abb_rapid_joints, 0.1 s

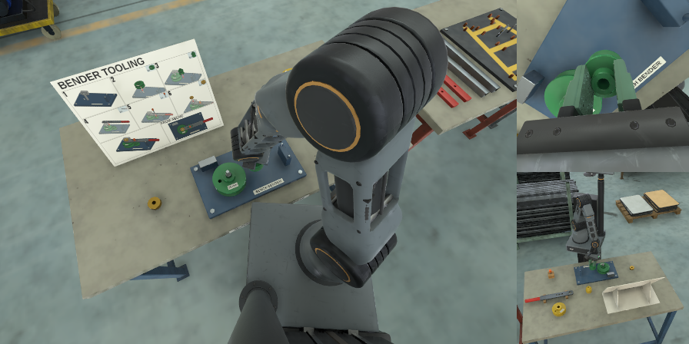R joints -45 17 140 -56 21 -71, 331 196 969, 34 -7 -94, -19 -98 0, 27. Torso joints 587. Base. Head 3 66. Camera -1 170 1591, 41 2 -91, 5 -100 0
MoveAbsJ [-45.3,17.0,139.5,-56.4,20.7,-70.8], vmax, fine, tool0;
g_MoveTo 27.2;
Set_torso [586.9];
Set_base [0.0,0.0,0.0];
Set_head [2.8,66.0];

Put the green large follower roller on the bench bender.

MoveAbsJ [-46.0,18.3,139.4,-58.8,20.3,-67.7], vmax, fine, tool0;
g_MoveTo 1.0;
Set_base [-0.1,0.0,0.0];
